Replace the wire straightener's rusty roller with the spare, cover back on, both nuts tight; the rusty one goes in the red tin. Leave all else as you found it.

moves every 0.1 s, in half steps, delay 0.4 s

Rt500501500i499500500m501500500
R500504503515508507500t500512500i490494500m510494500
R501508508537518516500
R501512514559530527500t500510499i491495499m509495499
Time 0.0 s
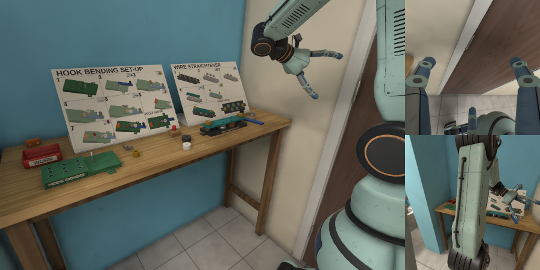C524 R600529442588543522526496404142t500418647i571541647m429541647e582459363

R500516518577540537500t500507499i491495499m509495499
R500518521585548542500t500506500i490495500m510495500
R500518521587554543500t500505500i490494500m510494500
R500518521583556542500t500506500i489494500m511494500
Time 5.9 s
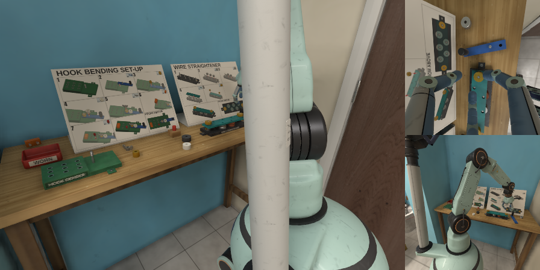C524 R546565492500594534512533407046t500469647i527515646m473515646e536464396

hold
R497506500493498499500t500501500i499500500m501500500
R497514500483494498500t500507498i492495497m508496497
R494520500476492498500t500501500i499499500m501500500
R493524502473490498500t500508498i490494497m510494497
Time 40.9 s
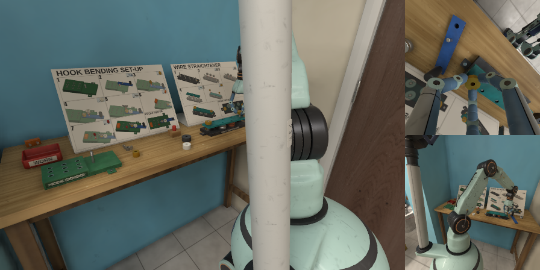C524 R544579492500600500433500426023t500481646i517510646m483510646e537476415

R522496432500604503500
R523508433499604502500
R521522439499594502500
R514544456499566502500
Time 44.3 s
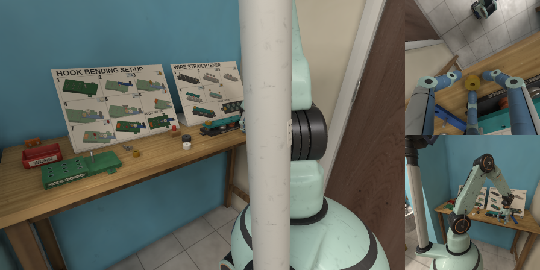C524 R552592468500600500407500537045t500469647i526515647m473515647e539470407

R474414493512572510500
R466428494512592513500
R458452493510604516500
R457474492506608521500
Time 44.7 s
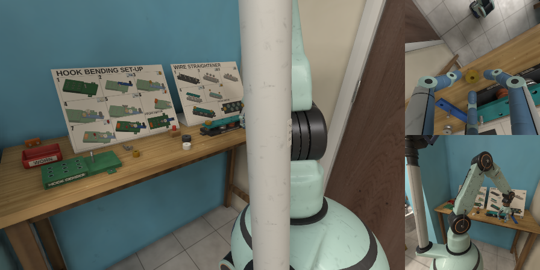C524 R551582469499600503412497548046t500469647i528516647m473515647e537465397

R457488495502608523500
R457496495502608523500
R454498495502610525500
R454500492502608528500
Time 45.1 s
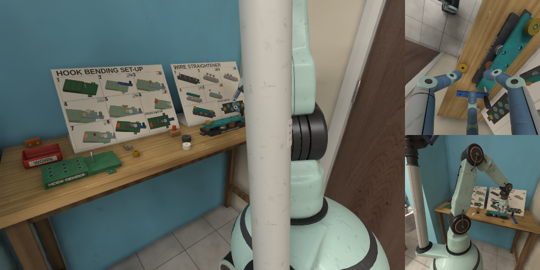C524 R543568467495599514466485593046t500469647i527516647m473515647e535460385

R456500493501608530500
R456500493498606530500
R453502494497606531500
R453502494497606531500
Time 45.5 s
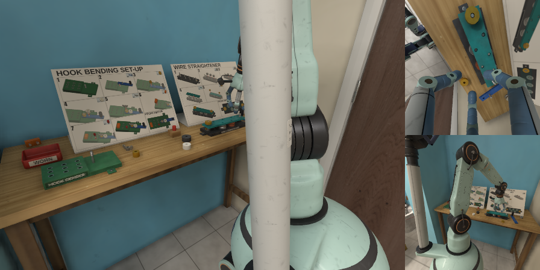C524 R534567466493598519538485591046t500469647i527516647m473515647e534459381

R451502492495606533500
R450502494494604534500
R447504494493606536500
R448506493491604535500
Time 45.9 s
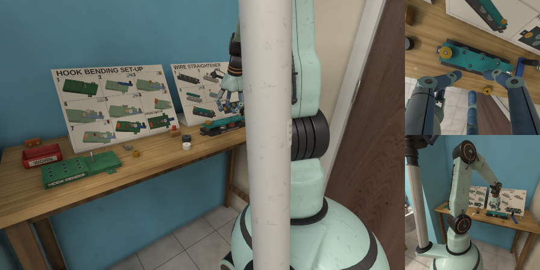C524 R523567465491596525597503524046t500469647i527516647m473515647e532458377

R454506495491588529500
R464504496492568522500
R479502497495540515500
R493502499498516506500
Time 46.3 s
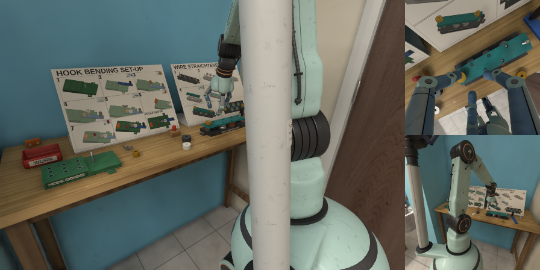C524 R512568463489595528582525448046t500469647i527516647m473515647e531458376

hold
R500500500
hold
hold
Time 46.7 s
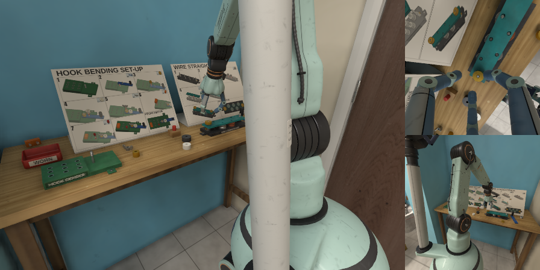C524 R505569462489595528548530418046t500469647i527516647m473515647e531459377

hold
R500504500495496496500t500503499i496498499m504498499
R500508500488490492500t500509497i489494496m511494496
R499512502482484490500t500504499i495497498m505497498
R500514503479480487500t500499501i502501501m498502501
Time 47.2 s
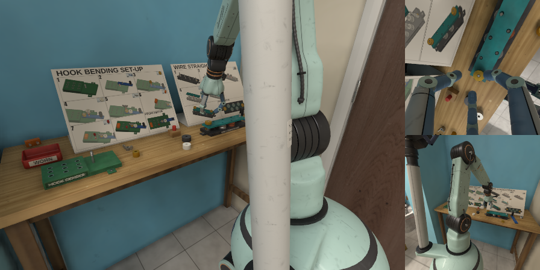C524 R505569462489595528548530417046t500469647i527516647m473515647e531459377

R502516501479478487500
R502516501478480489500
R500514500481484492500
R500514500487488494500m499500500
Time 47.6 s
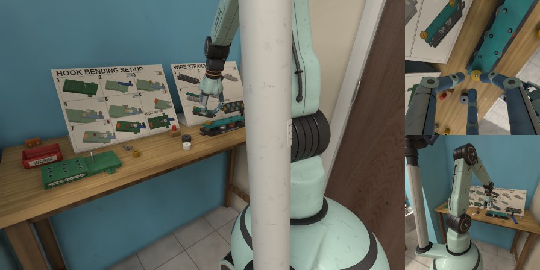C524 R505571462493598518557519420032t500474645i521512645m480511645e529460381

R500518500493494496500
R500524500
R500526500
R500522500
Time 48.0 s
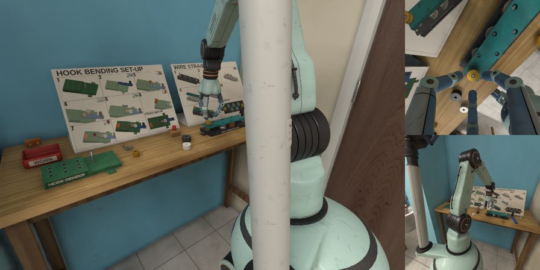C524 R506575462499600501569501427041t500472647i525515647m476514647e526464391

R500518500
R500514500
R500508500
R500504500500498500500
